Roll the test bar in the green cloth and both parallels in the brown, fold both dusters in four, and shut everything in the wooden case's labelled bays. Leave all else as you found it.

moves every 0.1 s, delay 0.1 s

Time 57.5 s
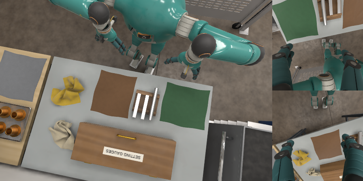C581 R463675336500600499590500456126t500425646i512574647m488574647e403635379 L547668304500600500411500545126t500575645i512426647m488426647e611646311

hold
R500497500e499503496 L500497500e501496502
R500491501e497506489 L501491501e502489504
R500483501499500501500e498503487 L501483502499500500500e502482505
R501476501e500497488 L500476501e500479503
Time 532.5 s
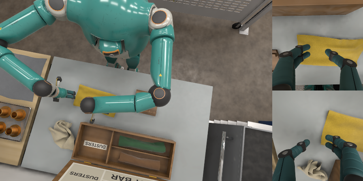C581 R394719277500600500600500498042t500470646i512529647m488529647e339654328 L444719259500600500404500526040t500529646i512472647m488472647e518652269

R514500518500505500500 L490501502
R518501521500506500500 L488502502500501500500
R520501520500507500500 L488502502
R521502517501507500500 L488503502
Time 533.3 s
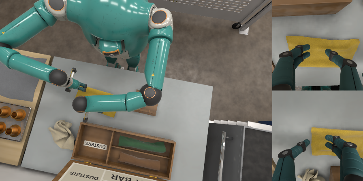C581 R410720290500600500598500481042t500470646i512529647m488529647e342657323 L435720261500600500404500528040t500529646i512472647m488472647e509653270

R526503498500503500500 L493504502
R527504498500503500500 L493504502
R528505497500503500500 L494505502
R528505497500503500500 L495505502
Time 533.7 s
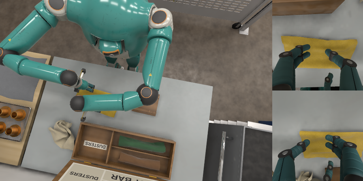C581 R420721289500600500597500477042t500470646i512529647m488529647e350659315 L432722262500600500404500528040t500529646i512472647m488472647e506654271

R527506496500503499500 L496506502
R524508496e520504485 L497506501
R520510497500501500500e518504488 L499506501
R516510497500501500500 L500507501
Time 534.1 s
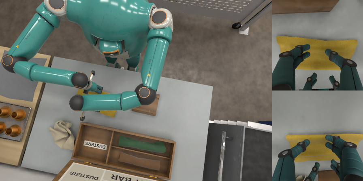C581 R433724288500600500596500473042t500470646i512529647m488529647e359662307 L430725263500600500404500528040t500529646i512472647m488472647e504656271

R511508497 L500505501
R506508499 L500505501
R503504499 L500502500
hold
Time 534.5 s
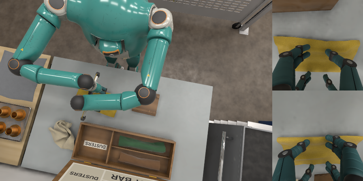C581 R437728287500600500596500472042t500470646i512529647m488529647e364665305 L430727263500600500404500528040t500529646i512472647m488472647e504657271

R500500500
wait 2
R500502500 L500502500
R500504499 L500504500
R500506499 L499507500
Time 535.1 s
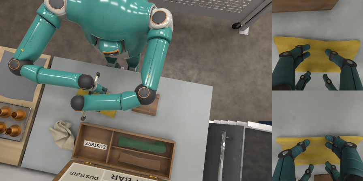C581 R437728287500600500596500472042t500470646i512529647m488529647e364665305 L430727263500600500404500528040t500529646i512472647m488472647e504657271

R500507499 L499508499
R500507499 L500507499
R500506499 L500506499
R500504500 L500504499
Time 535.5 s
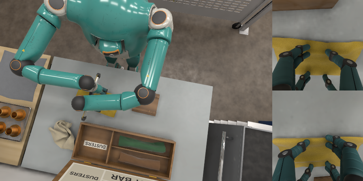C581 R437731286500600500596500472042t500470646i512529647m488529647e364667305 L430730263500600500404500528040t500529646i512472647m488472647e503659272

R500503500 L500503500500500499500
hold
L500501500
hold
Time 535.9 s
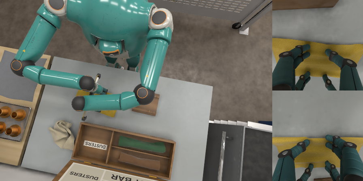C581 R437732286500600500596500472042t500470646i512529647m488529647e365667305 L430732263501600500404501528040t500529646i512472647m488472647e502660272

hold
hold
hold
R500502500 L500501500
L500503500
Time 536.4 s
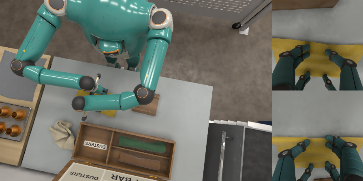C581 R437732286500600500596500472042t500470646i512529647m488529647e365667305 L430732263501600500404501528040t500529646i512472647m488472647e502660272

R500502500 L500505500
R500502500 L500505500
L501505500
R500502499 L501505500
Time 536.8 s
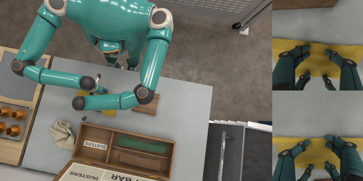C581 R437733286500600500596500472042t500470646i512529647m488529647e365668305 L430732263500600500404500528040t500529645i512472646m488472647e502660272

R500502499
R499502500
R499502500
hold
hold
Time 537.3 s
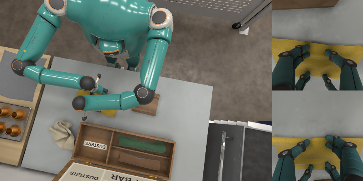C581 R437734286500600500596500472042t500470645i512529647m488529646e364668305 L430732263500600500404500528040t500529645i512472646m488472646e502660272

Rt500505500i500495500m500495500 Lt500495500i500505500m500505500
L501504500
Rt500505500i500495500
R500503500t500505500i500495500m500496500 Lt500495500i500504500m500505500
Rt500505500i500495500m500496500 L501503500t500495500i500504500m500505500
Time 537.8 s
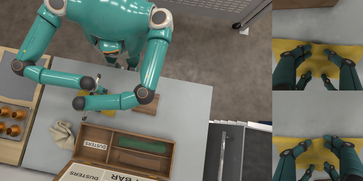C581 R437734286500600500596500472033t500475645i512524647m488525646e365668305 L430732263500600500404500528032t500525645i512476646m488476646e503660272

Rt500505500i500495500m500496500 Li500504500
Rt500504500i500495500m500496500 L500504500t500496500i500504500m500505500
Rt500504500i500495500m500496500 Lt500496500i500504500m500505500
Rt500504501i500495500m500496501 Lt500496500
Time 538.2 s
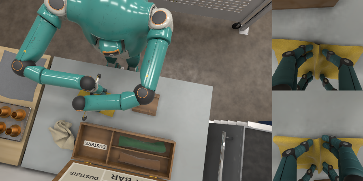C581 R437734286500600500596500472022t500480645i512518647m488520646e365668305 L430732263500600500404500528022t500520645i512481646m488481646e502661272

Rt500504501i500495500 Lt500496500i500503501m500505500
Rt500504501i500495500m500496501 Lt500496500i500503501
Rt500505500i500495500m500495500 Lt500496500i500503500m500504500
Rt500506500i500494500m500495500 L501505500t500496500i500504500m500505500
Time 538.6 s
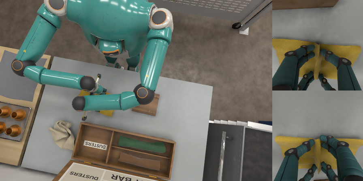C581 R437733286500600500596500472013t500484646i512512647m488516647e365668305 L430732263500600500404500528013t500516645i512485646m488486646e502660272

Rt500506500i500494500m500495500 Li500504500
R499503500t500501500i500493499m500495500 L501504500t500496501m500505501
Rt500499500i500491499m500495500 Li500503501
Rm500494499 Lt500496501i500504501m500505500
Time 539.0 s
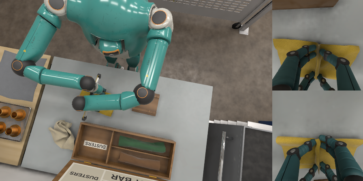C581 R437733286500600500596500472007t500487646i512511648m488511647e365668305 L430732263500600500404500528006t500512645i512489646m488490647e502660272

R499503500i500490498m500494499 Lt500495499i500504500m500506499
Rm500494500 Lt500499499i500506499m500507499
Rm500495500 Lm500507499
Rt500502499i500495498m500494500 Li500505500m500501499
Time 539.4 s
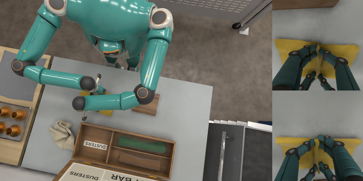C581 R438733286500600500596500472005t500485646i512508649m488507647e365668305 L430732262500600500404500528002t500512646i512492647m488493647e502660272

Rt500503499i500494497m500498499 L500504500i500505500
Rt500513495i500486494m500491496 Lt500499500i500505500
Rt500523489i500479489m500485491 Lt500494498i500504498m500506498
Rt500528485i500474486m500480489 Lt500484492i500511494m500514494
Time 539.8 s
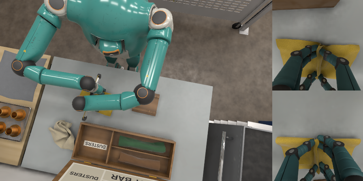C581 R437733286500600500596500472001t500487645i512506648m488504646e365668305 L430732262501600500404501528002t500513646i512495647m488493647e503660272

Lt500475486i500517490m500521490
R500504501t500524487 Lt500474485i500519489m500521489
R501504501 Li500519490
L500504500
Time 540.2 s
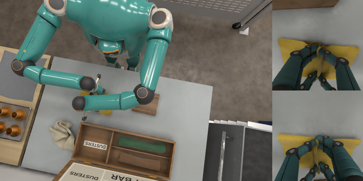C581 R437734286500600500596500472000t500489644i512504647m488503646e365668305 L430732262501600500404501528000t500511645i512495646m488495646e502660272

hold
hold
L500505500
hold
hold
R500504501 L500504500
hold
hold
hold
R500503501
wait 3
R500504501
L500505500
hold
hold
R500501501 L500502500
R500498501 L500499500
R500494501 L500495500
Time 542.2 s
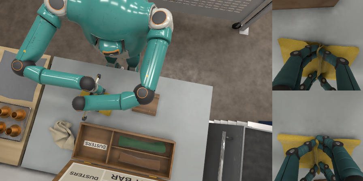C581 R437733286500600500596500472000t500489644i512504647m488503646e365668305 L430732263501600500404501528000t500511645i512495646m488495646e502660272

R500490501 L500491500
R500489501 L500489499
R500489500 L500489499
R500489500 L500489499
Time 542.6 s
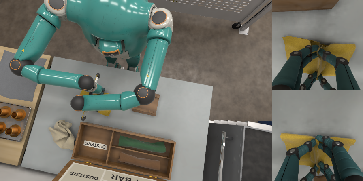C581 R437729286500600500596500472000t500489644i512504647m488503646e364666305 L430728263501600500404501528000t500510644i512495646m488496646e503658272

R500489501500500500500 L500489500
R500491501 L500491500
R501492500 L500493500
R501494500 L500495499
